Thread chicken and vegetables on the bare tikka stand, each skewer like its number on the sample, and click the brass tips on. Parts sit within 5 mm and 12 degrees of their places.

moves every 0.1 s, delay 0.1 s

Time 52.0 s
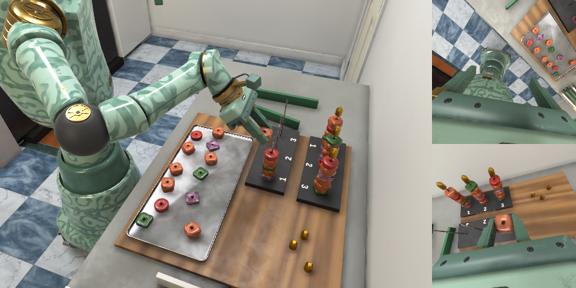C544 R530631395566571477467500406033e439593358 L458578477500600499517500401110e439532547

R515497509
R505499503
hold
hold
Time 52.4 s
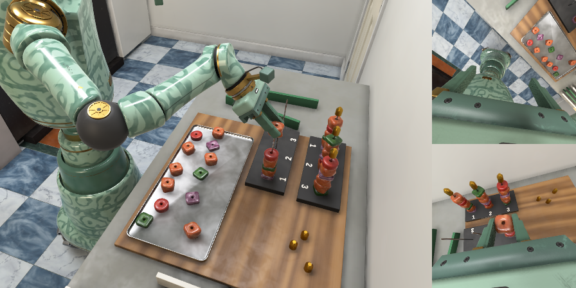C544 R536630398566571476466500406033e446596364 L458578477500600499517500401110e439532547

hold
R500502500
R500505499
R499508499
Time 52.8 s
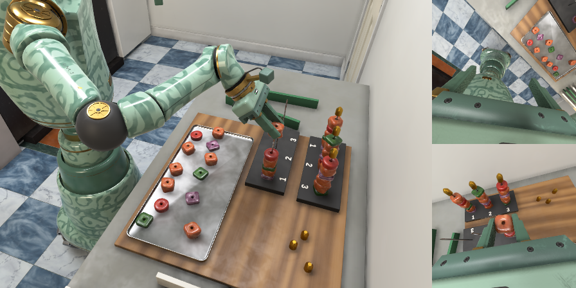C544 R536631398566571476466500406033e446596364 L458578477500600499517499401110e439532547

R499510500
R499513500
R500517501
R499523501
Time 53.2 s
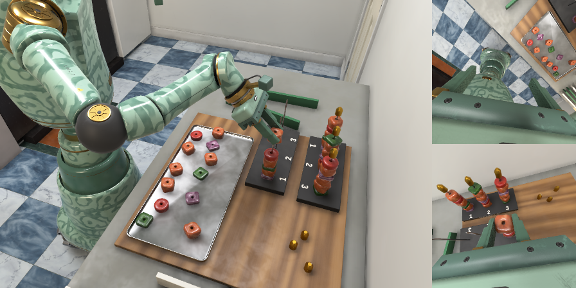C544 R536636398566571476466500406033e445597364 L458578477500600499517499401110e439532547

R499526500
R499521500
R500514500
R499506501
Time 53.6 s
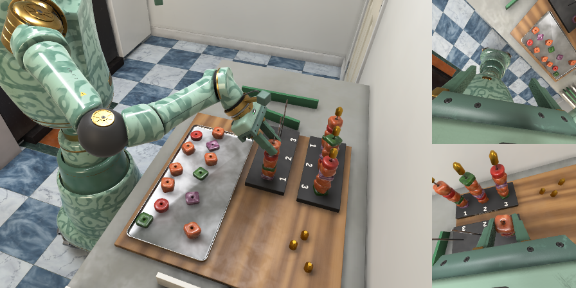C544 R536645398566571476466500406033e445601365 L458578477500600499517499401110e439532547

R499502500
hold
hold
R500499500500501500511
hold
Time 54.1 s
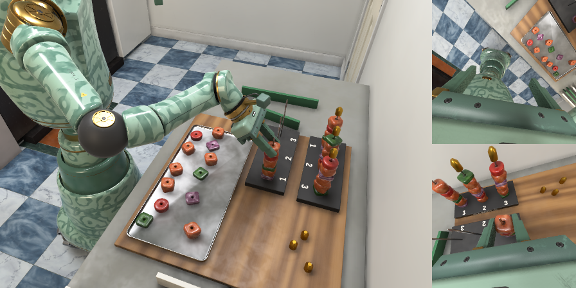C544 R536646398566571476466500406033e445601365 L458578477500600499517499401110e439532547

hold
hold
R497500501
R488503505500499500500
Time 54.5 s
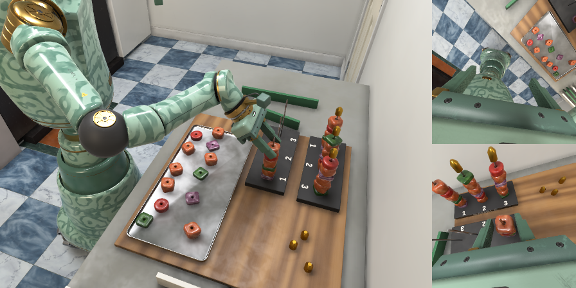C544 R536646398566571475465500406044e445601365 L458578477500600499517499401110e439532547

R477507509500497500500
R466512513501492500500
R459516515500487500503
R455518517500484500500
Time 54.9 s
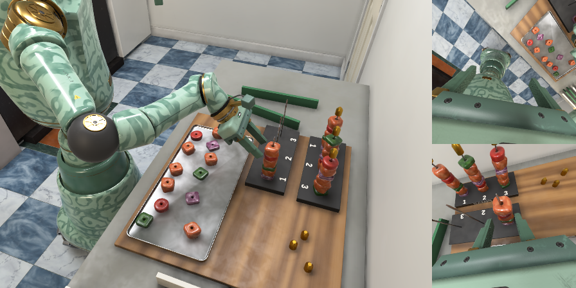C544 R526650402568571481472500404044e441601362 L458578477499600499517499401110e439532547

R453519518500483500500
R454520518500483500500
R455520518500483500500
R460518516501485500500
